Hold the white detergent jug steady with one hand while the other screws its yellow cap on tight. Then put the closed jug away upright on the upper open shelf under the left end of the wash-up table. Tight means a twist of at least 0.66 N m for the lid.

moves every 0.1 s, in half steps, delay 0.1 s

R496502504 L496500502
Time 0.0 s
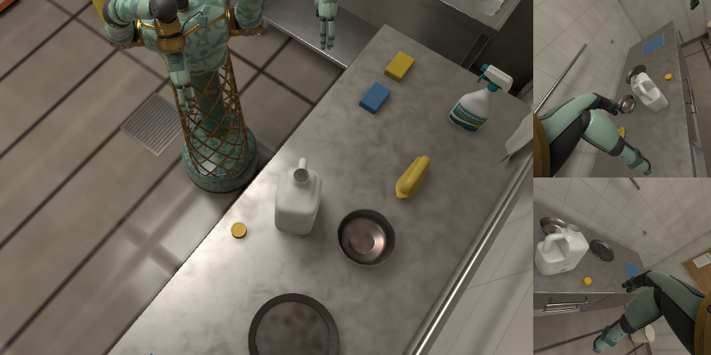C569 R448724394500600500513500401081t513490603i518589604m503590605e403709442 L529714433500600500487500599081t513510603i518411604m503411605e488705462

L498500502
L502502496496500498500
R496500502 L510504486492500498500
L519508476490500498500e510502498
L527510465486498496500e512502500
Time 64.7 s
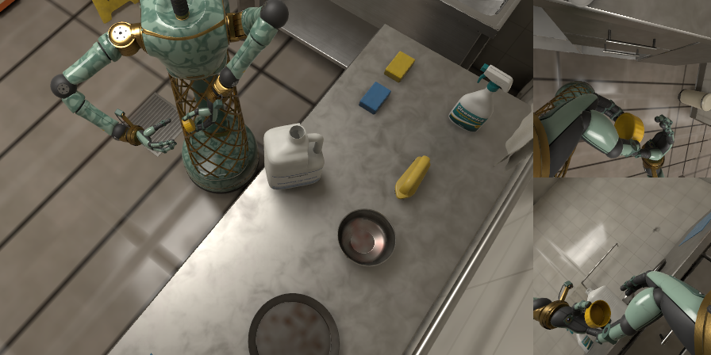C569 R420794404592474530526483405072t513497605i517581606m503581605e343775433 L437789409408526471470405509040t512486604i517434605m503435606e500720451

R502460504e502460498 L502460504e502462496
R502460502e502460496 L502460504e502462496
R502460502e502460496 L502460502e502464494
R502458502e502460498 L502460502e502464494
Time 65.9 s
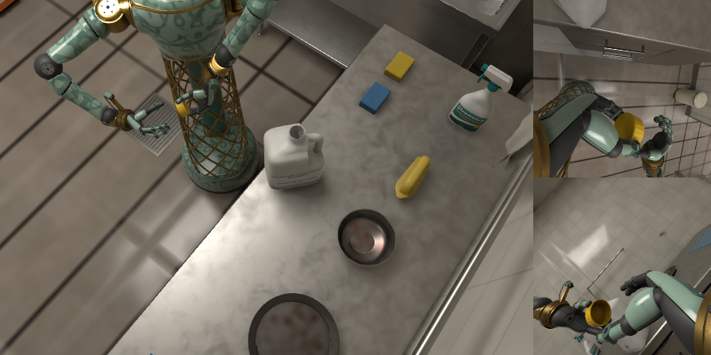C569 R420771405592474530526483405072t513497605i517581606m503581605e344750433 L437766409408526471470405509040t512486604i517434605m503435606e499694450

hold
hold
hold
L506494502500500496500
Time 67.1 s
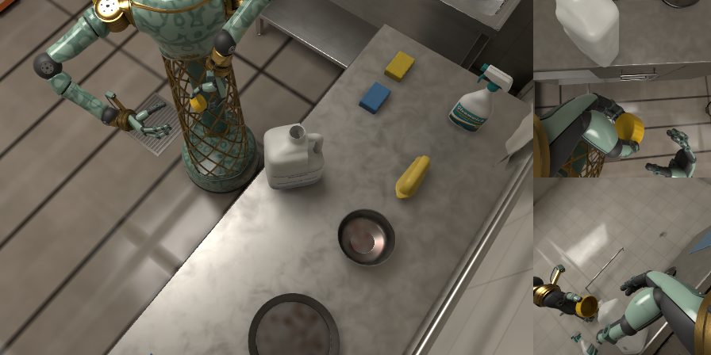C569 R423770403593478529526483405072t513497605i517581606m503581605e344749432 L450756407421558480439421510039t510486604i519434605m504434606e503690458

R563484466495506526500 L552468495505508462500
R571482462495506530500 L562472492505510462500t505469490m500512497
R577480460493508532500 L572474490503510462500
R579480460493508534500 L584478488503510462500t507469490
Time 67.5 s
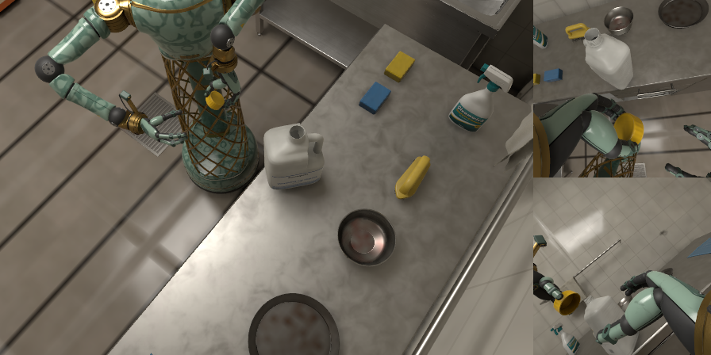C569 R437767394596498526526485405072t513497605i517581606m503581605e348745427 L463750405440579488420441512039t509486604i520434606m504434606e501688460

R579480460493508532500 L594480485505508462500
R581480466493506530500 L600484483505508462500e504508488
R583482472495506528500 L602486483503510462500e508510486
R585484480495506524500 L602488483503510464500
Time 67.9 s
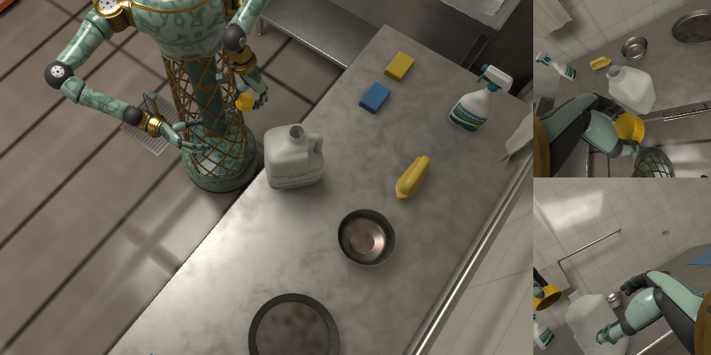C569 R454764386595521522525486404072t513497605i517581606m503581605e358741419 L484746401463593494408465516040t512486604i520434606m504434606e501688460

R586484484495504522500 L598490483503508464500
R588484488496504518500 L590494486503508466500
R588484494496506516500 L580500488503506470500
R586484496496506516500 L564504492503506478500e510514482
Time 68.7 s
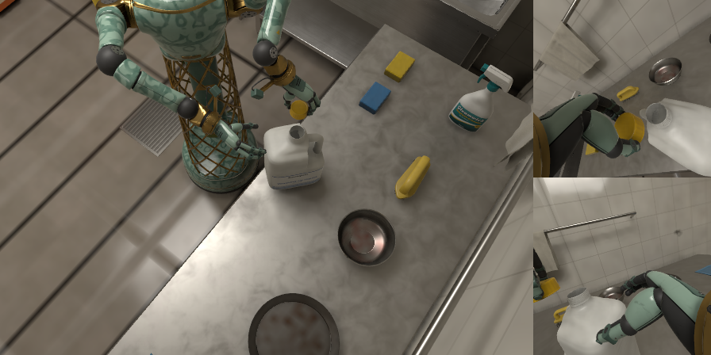C569 R491760380587546516524488404072t513497605i517581606m503581605e400719415 L517746396498600500403498524040t513486604i518434605m504435606e504691458

R552506507500502502500
R542508511
R534508511
R522506509
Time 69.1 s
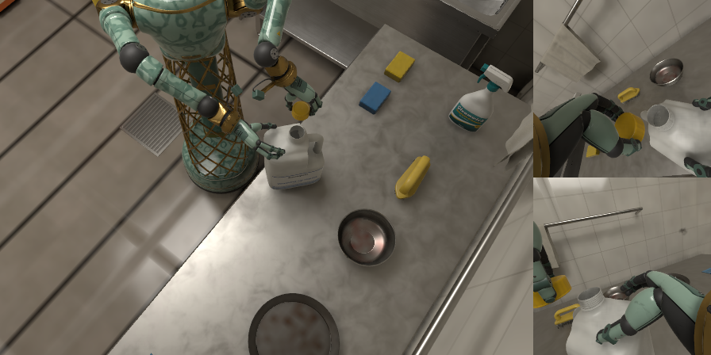C569 R503761381587547515523488403072t513497605i517581606m503581605e413722419 L518746395499600500403499525040t514487604i517434605m503435605e504691457

R514504508
hold
hold
Lt501468489i500523494
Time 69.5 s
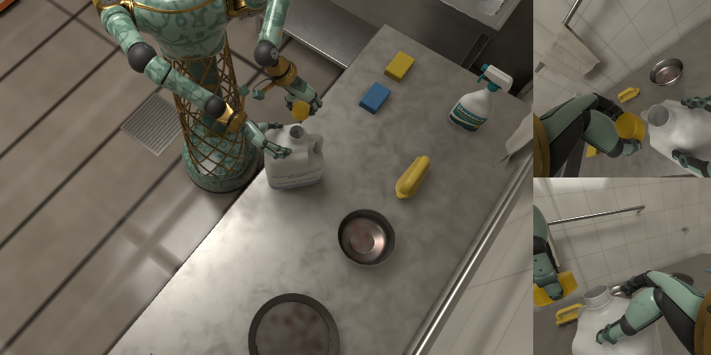C569 R506762382587547515523488403072t513497605i517581606m503581605e417724420 L518746395499600500403499525040t515487604i517434605m503435605e504691457

hold
R496498504
hold
L496498504
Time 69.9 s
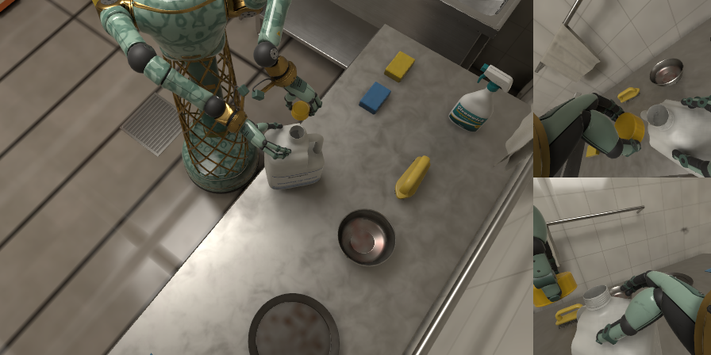C569 R506762382587547515523488403072t513497605i517581606m503581605e417724420 L517746395499600500403499525039t513487604i518434605m503435605e504691457

L494498506
hold
hold
R496498504
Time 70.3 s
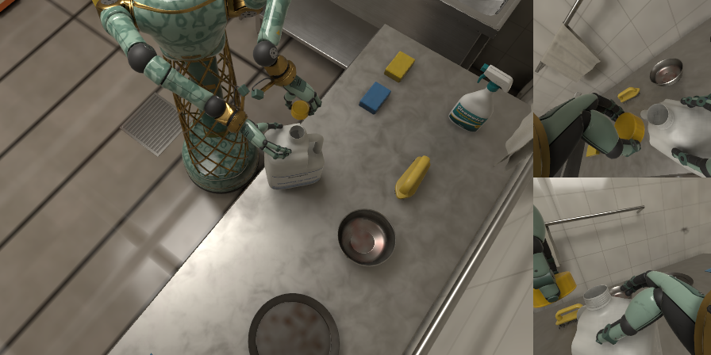C569 R506762382587547515523488403072t513497605i517581606m503581605e417724420 L517746396499600500403499525039t513487604i518434605m503435605e504691458

hold
R496502504
R496508504
R496510504
R496512506
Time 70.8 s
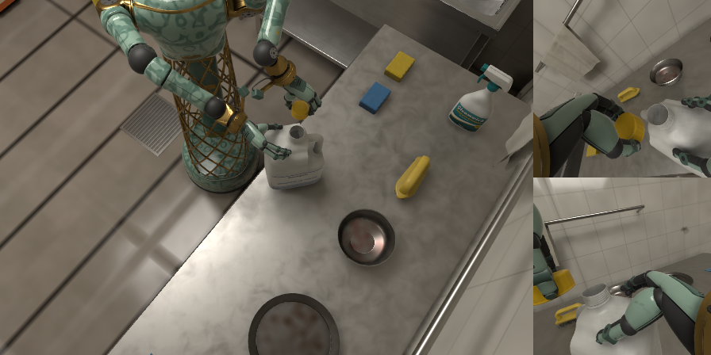C569 R506763381587547515523488403072t513497605i517581606m503581605e417725420 L517746396499600500403499525039t513487604i518434605m503435605e503691458

R496512506
R496512504t498501500
R498514504m500498501 Lt501468490m501510498
R498514504t497507501i500496501m499496501
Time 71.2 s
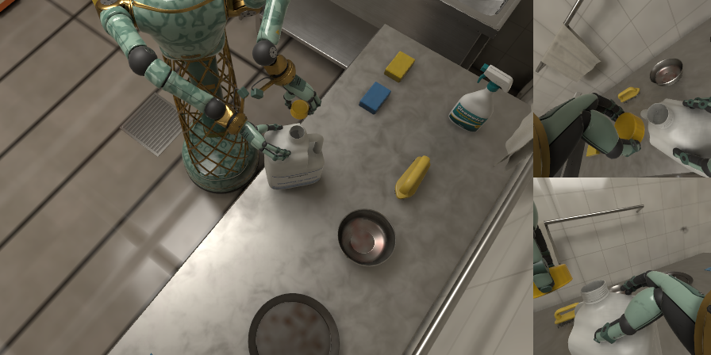C569 R506765382587547515523488403072t516497605i517581606m505582605e417727420 L517745396499600500403499525039t513487604i518434605m503435605e504691457

R498516504t495507501
R500516502
R502518502t493505500
R502518502
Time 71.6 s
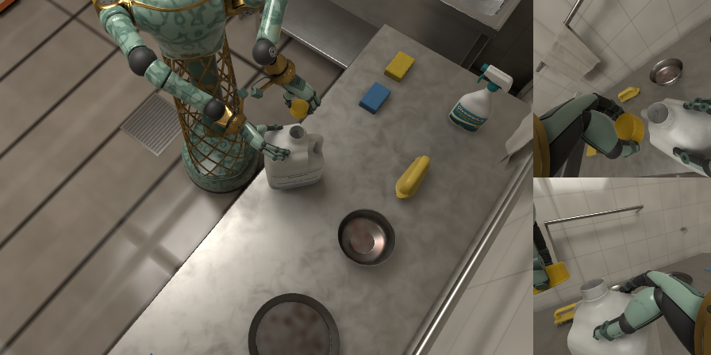C569 R505765382588546514522487403070t519498605i517578607m507584605e417728419 L517745396499600500403499524040t511486604i518434605m504434606e504691457

R502518502t494506501
hold
hold
Lt504468490m500511497
hold
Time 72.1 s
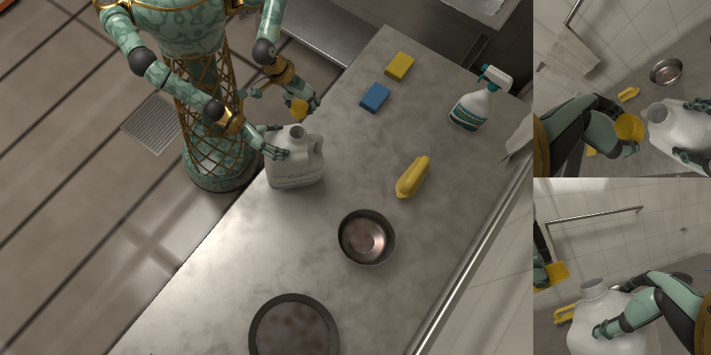C569 R505766382588546514523487403070t520498605i518578607m508584605e417729419 L516745396499600500403499525040t511486604i518434605m504434606e504691456

R504518502 L502502494500498500500
R504522502 L500504488500494500500
L501508480500490500500
R504522502 L501510468500484500500
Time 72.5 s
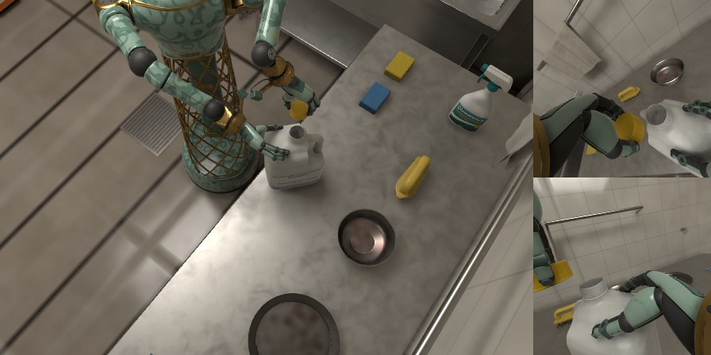C569 R505766382588546514522486404070t521499605i518578607m508584605e417730419 L516746395499600500402500522040t511486604i518434605m504435606e503692455

L499512460500480500500t505468490
R504524502 L497516458500478500500
R504524502 L499518462500480500500
L501518468500486500500
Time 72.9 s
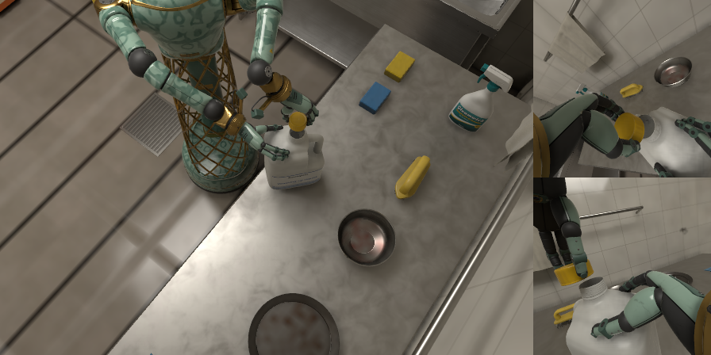C569 R505766382588546514522486404070t522499605i518578606m509585605e417730419 L515748387500600500400500507040t513487604i518434605m504435606e498696445

L501516478500490500500
L502512488
L504510494
L504510494
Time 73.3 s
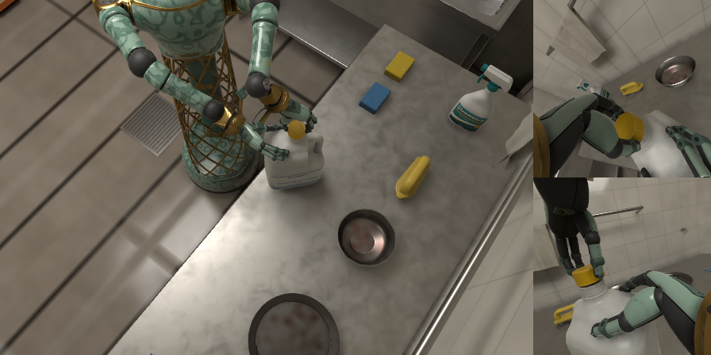C569 R505766382588546514523486404070t522499605i518578606m509585605e417730419 L515751384500600500400500500040t513487604i518434605m503435606e495701439

L506510496
L506508498
R506524502 L506506500
L504506502
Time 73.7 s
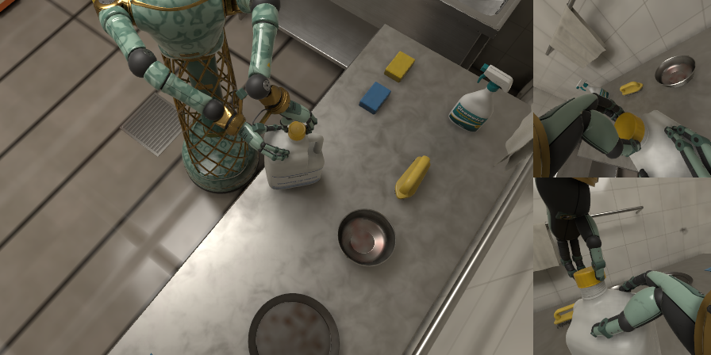C569 R505766382588545514523486404070t522499605i518579606m509585605e417730419 L515752384500600500400500501040t513487604i518434605m503435605e495701439

L500506500
L500506496
L502508492
L504508490
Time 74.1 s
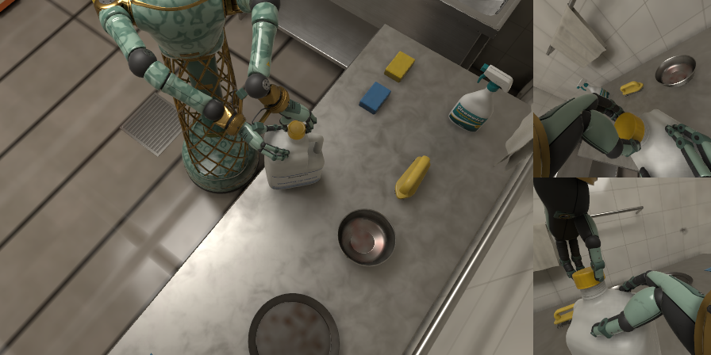C569 R505766382588545514522486404070t523499605i519579606m509585605e417730419 L515752384500600500400500500040t513487604i518434605m503435605e495701439

hold
R506524500 L504508494
R506526500
L504508494
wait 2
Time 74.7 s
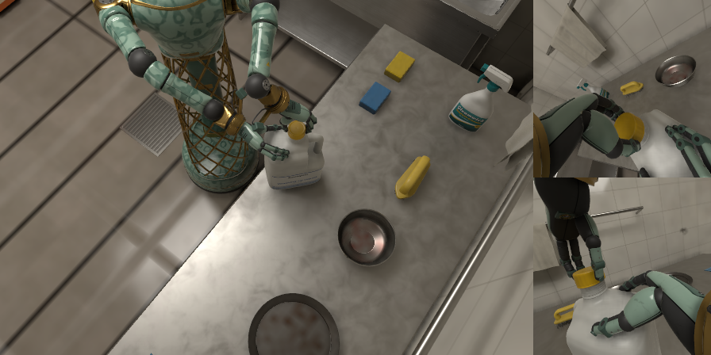C569 R505766382588545514522486404070t523500605i519579606m509586605e417731419 L515752384500600500400500500039t513487604i518434605m503435605e495701439

L504510494
L504514494
L504516494
L504520494
L504522494
L506504492500500502500
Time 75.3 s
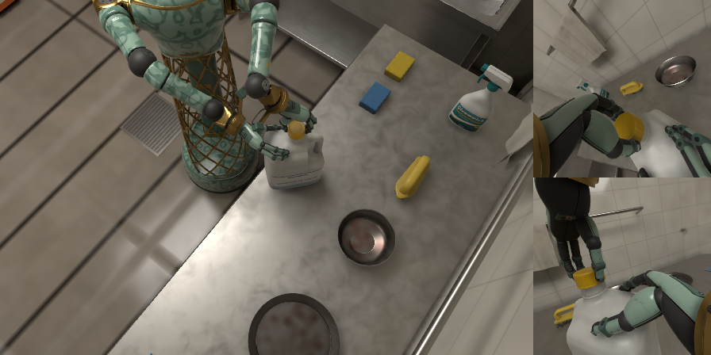C569 R505766382588545514522486404070t523500606i519580606m509586605e417731419 L515752384501600499400501500039t513487604i518434605m503436605e495701439

hold
L504508494
hold
hold
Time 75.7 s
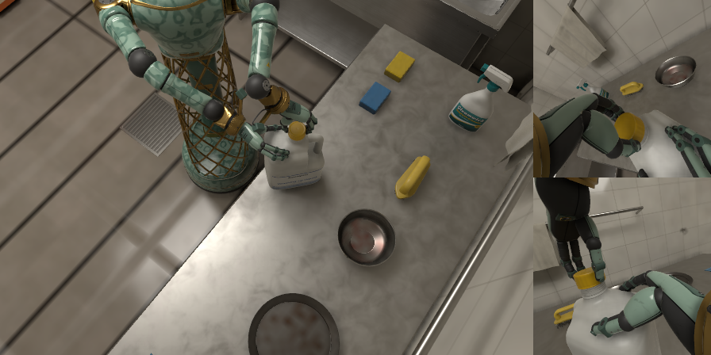C569 R505766382588545514523486404070t523500605i519579606m509586605e417731419 L515752384501600499400501500040t513487604i518434605m503435605e495701439

hold
L502504494502500502500t502468490m501509498
L502506494
L502510494
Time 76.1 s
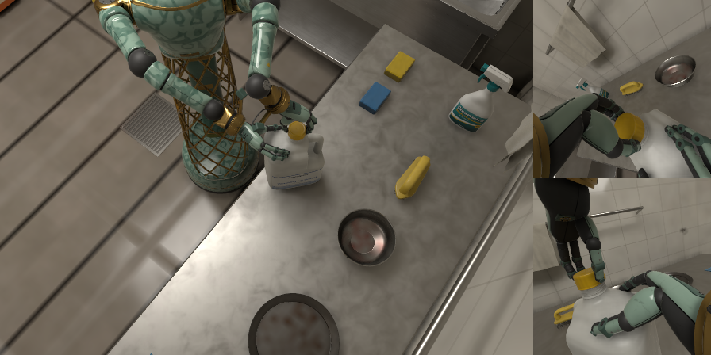C569 R505766382588545514522486404070t523500605i519579606m509586605e417730419 L515752384500600499400500500040t513487604i518434605m503435605e495701439

L502514494
L502514494
L502514494
L502514494
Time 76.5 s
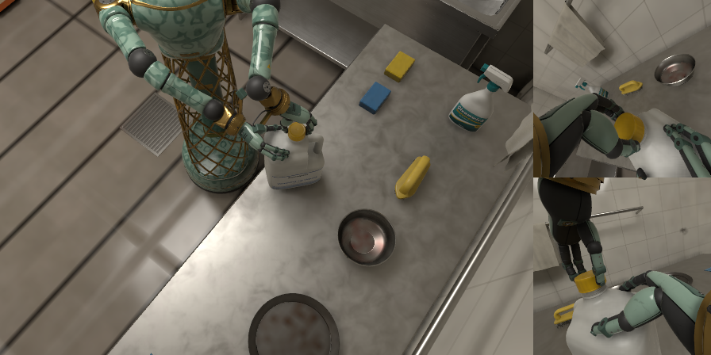C569 R505766382588545514522486404070t523500605i519579606m509586605e417730419 L515754384500600500400500500040t512487604i518434605m504435605e495701439

L502514494
L502512494
L500510494
hold
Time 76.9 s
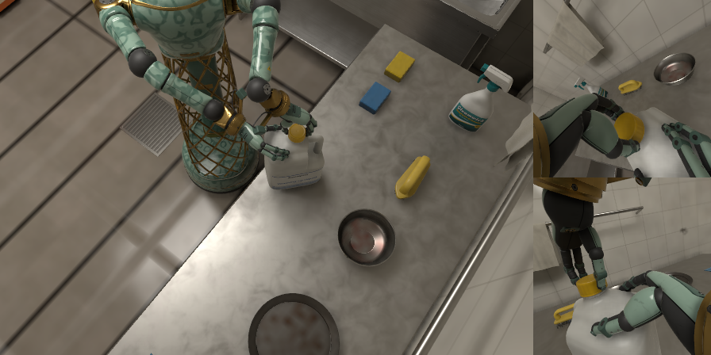C569 R505766382588545514522486404070t523500605i519579606m509586605e417730419 L515756384500600500400500500040t512486604i518434605m504435606e495702438

hold
L500508494500520500500
L500508496500542500500
L502506496500560502500
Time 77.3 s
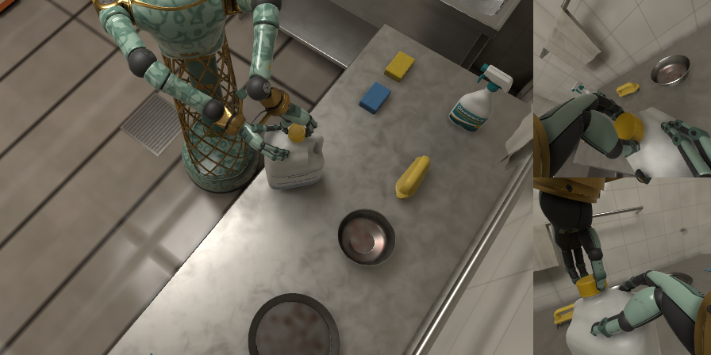C569 R505766382588545514522486404070t523500605i519579606m509586605e417730419 L515756384501600499401501510040t512486604i518434605m504435606e496701440

L502508494502572502500e549482547
L502508494502578500500e557492548
L502508496500580500500e559502548
L500508496500580502500e561512546
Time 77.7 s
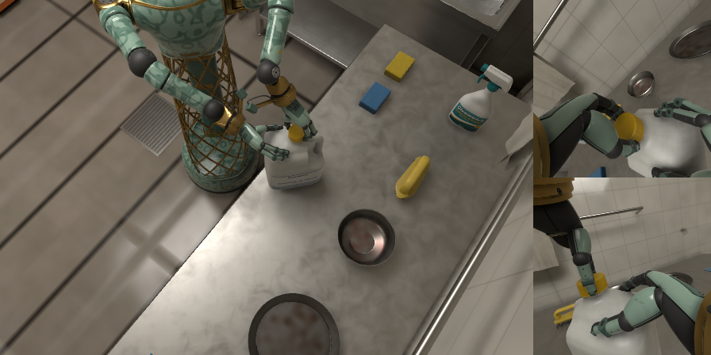C569 R505766382588545514522486404070t523500605i519579606m509586605e417730419 L515756384500600500419500559040t512486604i518434605m504434606e505697449

L500508494502580502500e563524542
L500508496500580500500e563536534
L500508496500580500500e559544528
L500508496502580500500t505469490m500511497e552552517
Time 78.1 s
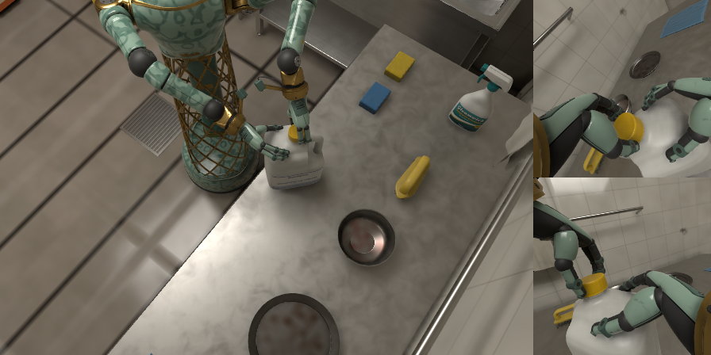C569 R505766382588546514522486404070t523499605i519579606m509585605e417730419 L515756384500600499466501594040t511486604i518434605m504434606e518701458

L500508496502580500500e542556507
L500508496500580500500
L500508496500580500500
L500508496502578500500
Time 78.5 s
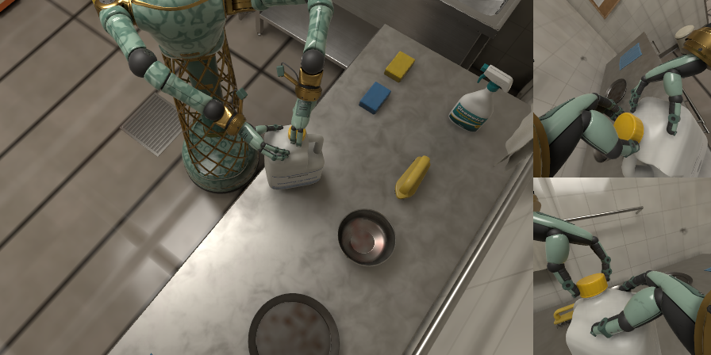C569 R505766382588546514522486404070t523499605i519579606m509585605e417730419 L515756384500600499524501597040t511486604i518434605m503434605e527712460

L500508496502578500500
L500508496500570500500
L500508496500560500500
L500506496502548500500
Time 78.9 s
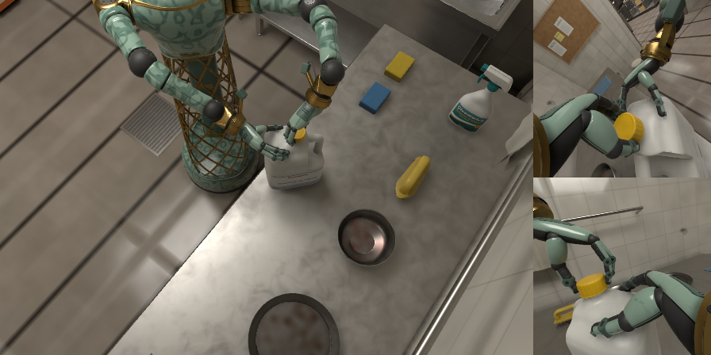C569 R505766382588545514522486404070t523499605i519579606m509585605e417730419 L516756384500600499570501572040t512486604i518434605m503435605e526718452

L500506496502534500500t506468490i499523494
L500508498500518502500
hold
L500506498502502500500
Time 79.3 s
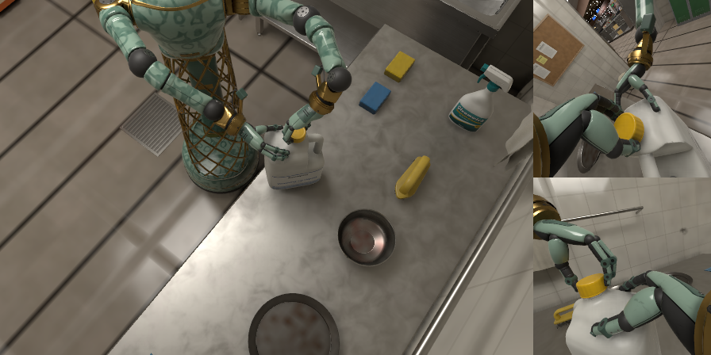C569 R505766382588545514522486404070t523499605i519579606m509585605e417730419 L516756384499600499583501556040t513487604i517434605m503435605e521721444

hold
hold
L502502496500500500500
hold
hold
Lt503468490m501509498
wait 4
Lt502469491i499522495
L500506498502498500500t501485497i500511498m500504499
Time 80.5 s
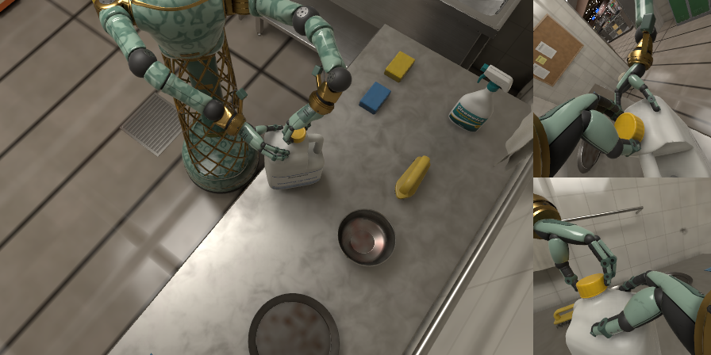C569 R505766382588545514522486404070t523499605i519579606m509585605e417730419 L516756383500600499583501556040t513487604i517434605m503435605e521720444

L500508498502494502500t500501500i501500500m500499500
L500506498502490502500t501501500i500498500m500498500
L502506498502486500500t501502500i500497500m500497500
L502506498502470500500t502502500i500496500m500496500
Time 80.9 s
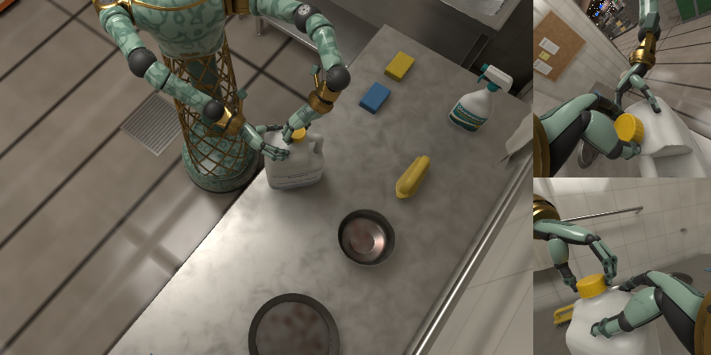C569 R505766382588545514522486404070t523499605i519579606m509585605e417730419 L515756384500600500580501561044t512490604i517432605m503433605e522720445

L502506496500448500500t502509500i500492500m500491500
L504504496500426500500t501508500
L504502496500412500500t500505500i500497500m501496500
L502502496500406502500t499501500e497456538
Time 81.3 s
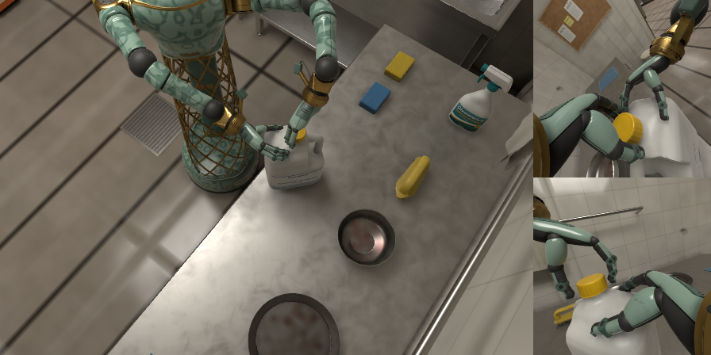C569 R505766382588545514522486404070t523499605i519579606m509585605e417730419 L515757384501600500546500589059t514497604i517425605m503425605e526716455

L500504494500404502500
L500504494500404502500t499499500
L502504494500402502500e434434482
L502504494500402502500
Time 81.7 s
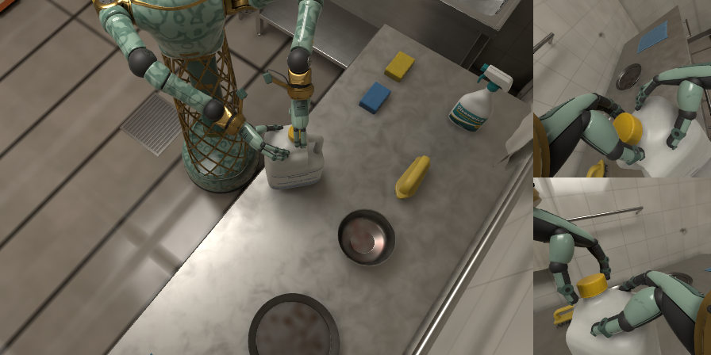C569 R505766382588545514522486404070t523499605i519579606m509585605e417730419 L515756384500600500477500597059t513497604i517425605m504425605e521704459

L504504494500402502500
L504502494500402502500
L504504494500404502500e431500444
L502504494500416500500
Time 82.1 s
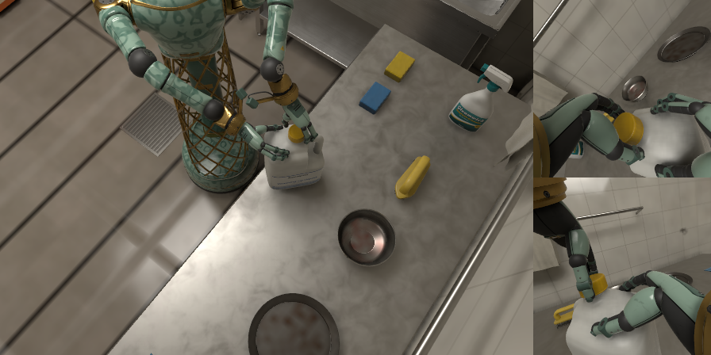C569 R505766382588545514522486404070t523500605i519579606m509585605e417730419 L515756384500600500418500557058t513496604i517425605m504425605e504695451

L502504496500432500500
L504506496500448502500
L504506496500464502500
L504504496502482500500
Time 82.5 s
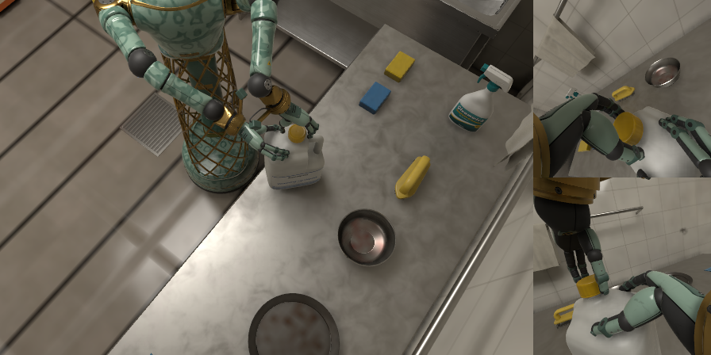C569 R505766382588545514522486404070t523500605i519579606m509585605e417730419 L515756384500600499401500512058t513496604i517425605m504425605e494698441

hold
hold
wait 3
L508506492
L510508490
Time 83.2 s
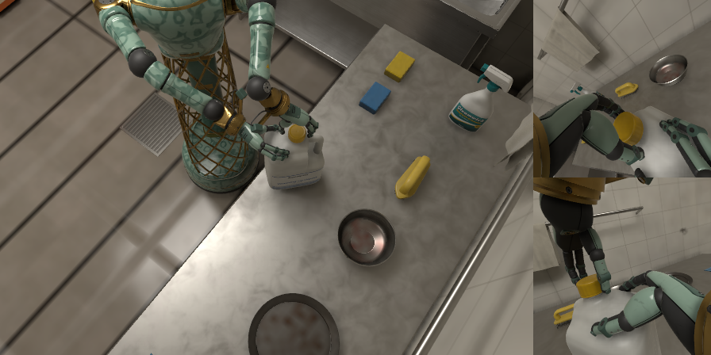C569 R505766382588545514522486404070t523500605i519579606m509585605e417730419 L515756384500600500400500508058t513496604i517425605m504425605e493700440

L510508490
hold
hold
Lt500498500i500501500m500501500
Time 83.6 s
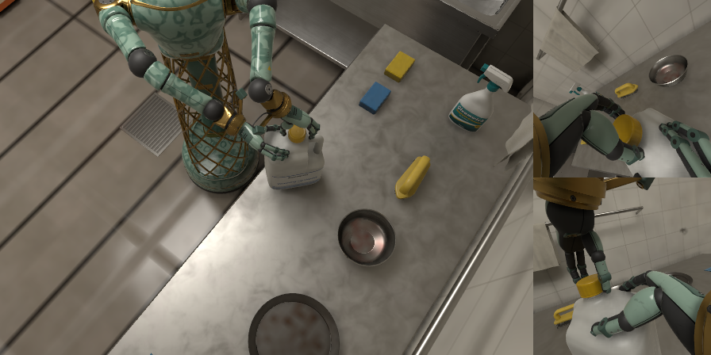C569 R505766382588545514522486404070t523500605i519579606m509585605e417730419 L516757383500600500400500508058t513496604i517425605m504425605e493701439

L504502498t500490500i500510500m500509500
L502500502t500487500i500512500m500512500
L502500500t500488500i500512500m500512500
L504502498500502500500t500499500i500502500m500502500
L504504496500518500500t501484497i500510498m500503498
